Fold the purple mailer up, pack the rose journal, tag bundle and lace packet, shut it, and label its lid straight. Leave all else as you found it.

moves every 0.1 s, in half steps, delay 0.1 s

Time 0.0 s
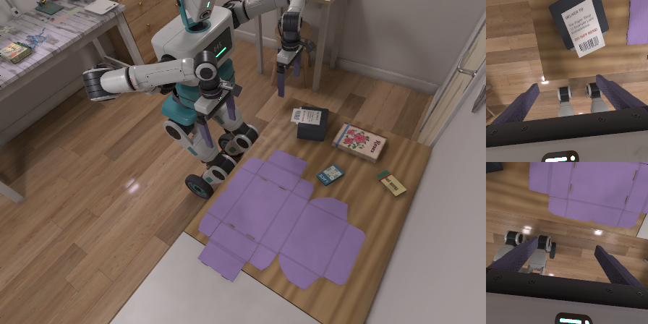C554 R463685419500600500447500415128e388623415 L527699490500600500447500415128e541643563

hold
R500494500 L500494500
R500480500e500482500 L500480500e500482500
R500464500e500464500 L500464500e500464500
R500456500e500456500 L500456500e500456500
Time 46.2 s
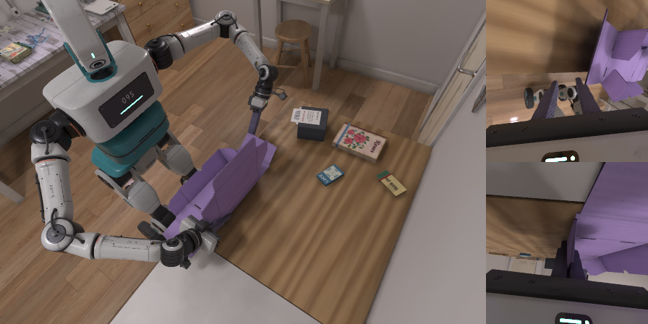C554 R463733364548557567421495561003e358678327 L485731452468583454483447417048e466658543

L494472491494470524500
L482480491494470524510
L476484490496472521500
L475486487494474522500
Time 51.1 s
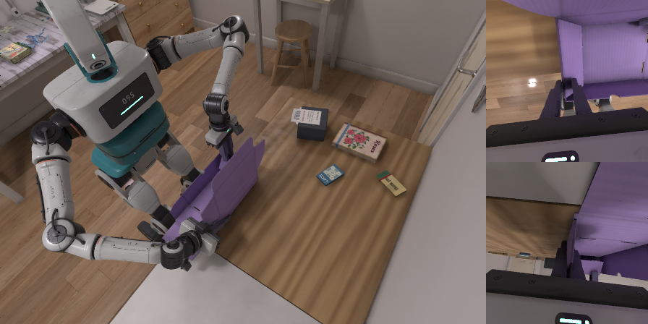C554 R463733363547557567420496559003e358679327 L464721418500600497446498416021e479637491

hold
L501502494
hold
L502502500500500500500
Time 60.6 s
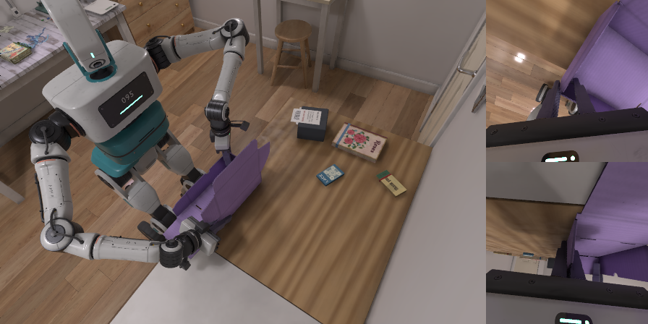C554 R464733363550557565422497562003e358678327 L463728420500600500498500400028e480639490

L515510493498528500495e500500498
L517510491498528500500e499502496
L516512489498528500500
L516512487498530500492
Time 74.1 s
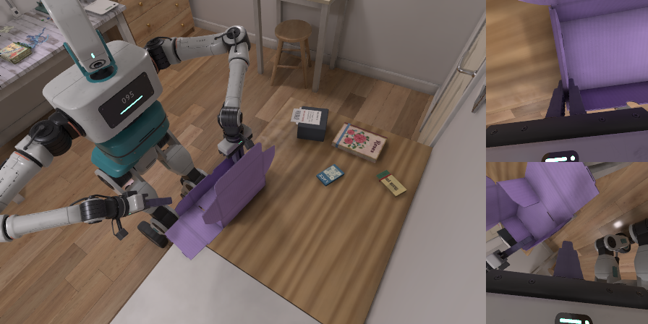C554 R413725376555570546419557510000e307660326 L474732416500600500433500426008e480644487

R520522498495498497500
R521510482
R526500466498496502500e525494491
R530496457497494505500
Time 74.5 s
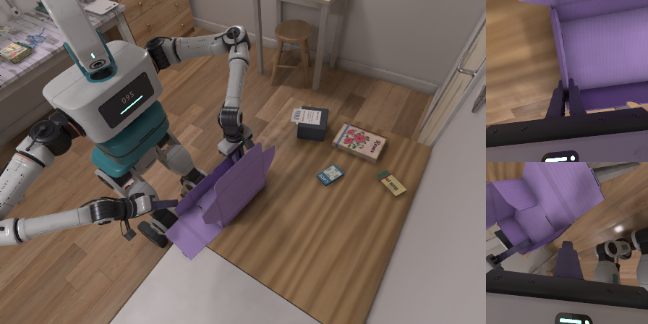C554 R417729375555570545419559507000e312661324 L474732416500600500433500426008e480644487

R527496462496494503500
R525498473498494502500
R527498482498494502500
R535496491496494503500
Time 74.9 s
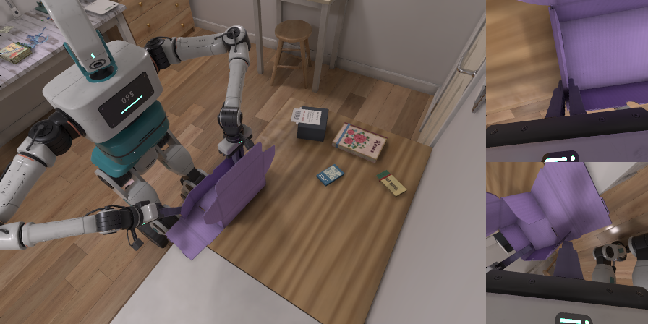C554 R423728368551572547418557502000e318662322 L474732416500600500433500426008e480644487

R548496495497490505500
R558496503497488507500
R558498513497488507500
R548498525497486507500
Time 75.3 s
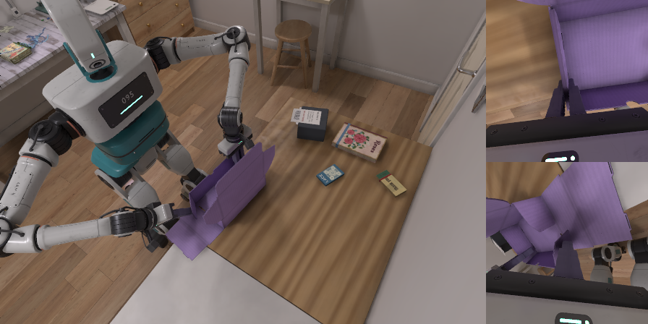C554 R432727367545575549416554495000e329662321 L474732416500600500433500426008e480644487

R540500537497486505500
R529502545497488505500
R517504546497488505500
R508504549499486504500e542494506
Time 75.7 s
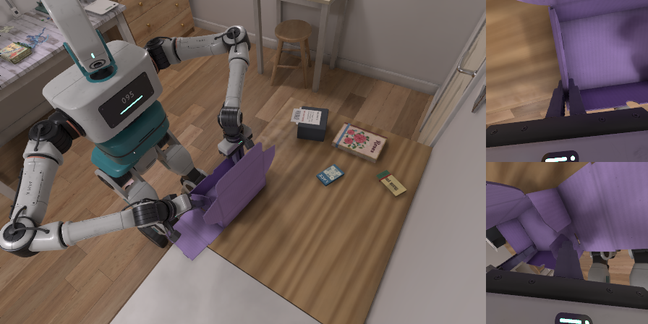C554 R441727375536578551415550485000e345663321 L474732416500600500433500426008e480644487

R498506553499482504500
R494506544498484502500
R496504521
hold
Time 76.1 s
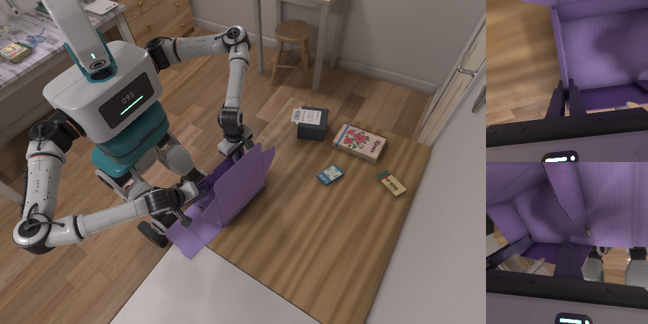C554 R441728385528580554416547474000e353662323 L474732416500600501432500427009e480644487

hold
hold
R499484472498502492500
R495466444497504486500
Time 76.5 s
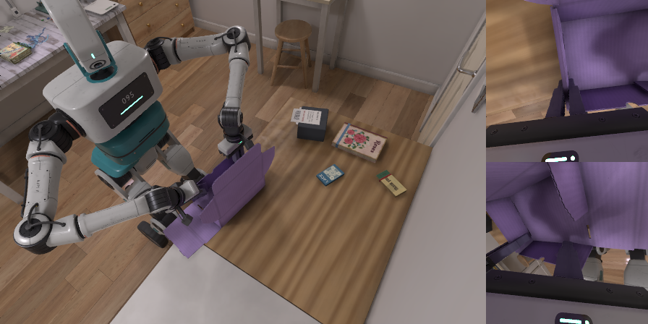C554 R441727385528580554416547473000e353662323 L474732416500600501431500427008e480644487

R496466448497504486500
R502476469496502491500
R509474484492498491500
R508470490488492490500
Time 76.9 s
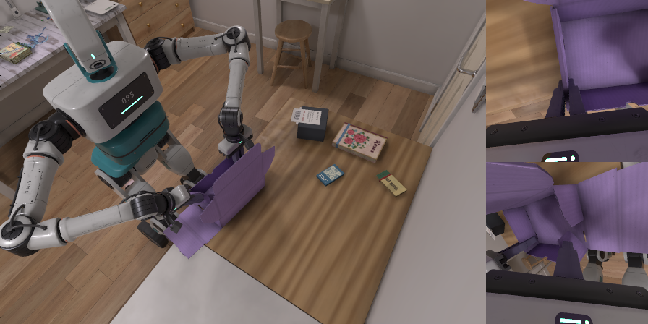C554 R441720376537578550421554473000e344661321 L474732416500600500432500427008e480644488

R499472486486490489500
R489478474486490491500
R465494456487492494500
R443510440489494498500
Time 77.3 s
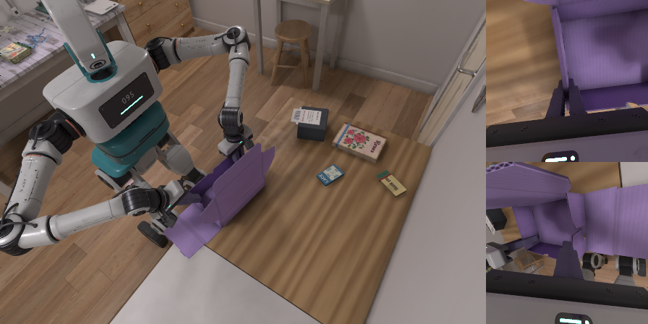C554 R439715371539581544427557461000e342658321 L474732416500600500432500427008e480644487

R429522430492492502500e425498500
R425524427493492504500e423496505
R425524427491492504500e428496508
R425524429490492502500
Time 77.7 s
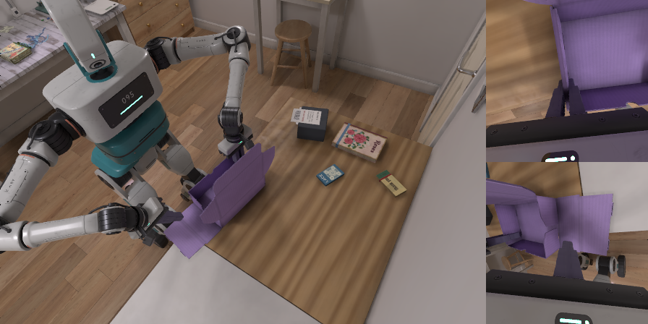C554 R421720354536584540430553453000e322657321 L474732416500600500432500427008e480644488

R432528434492494502500
R442534444494496503500
R464542462494496503500
R482552479
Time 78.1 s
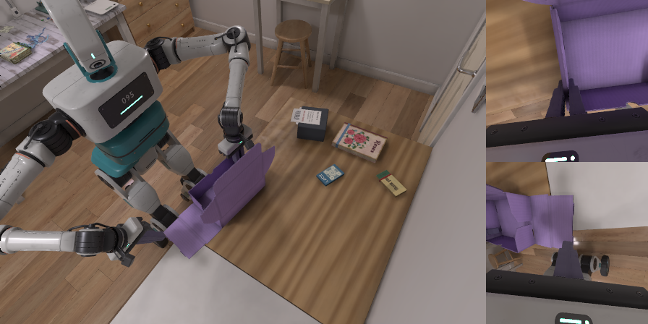C554 R408727342534586537431550447000e311658324 L474732416500600500432500427008e480644488

R494574489
R499588496
R500560500
hold
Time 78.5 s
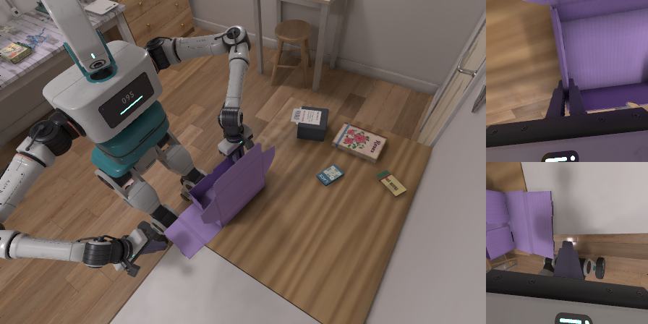C554 R407742341533587537431550447000e313661324 L474732416500600501432500427008e480644488

hold
R502500500
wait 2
R502500500
R504500499
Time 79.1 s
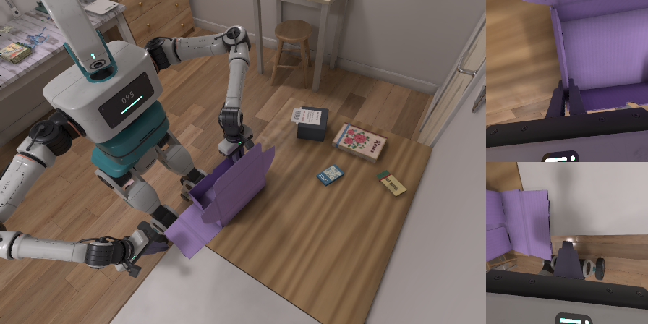C554 R407742341534587537431549447000e313661324 L474732416500600501432500427008e480644487

hold
hold
hold
R514510522500504500500
R524516540502506502510
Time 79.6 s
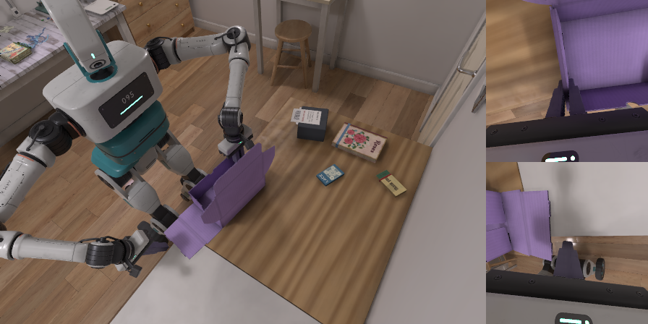C554 R408742341534587537431549447000e314662324 L474732416500600501432500427008e480644487

R519504535502504502507
R509488517502502500512
R505472507
R508460509504500497522
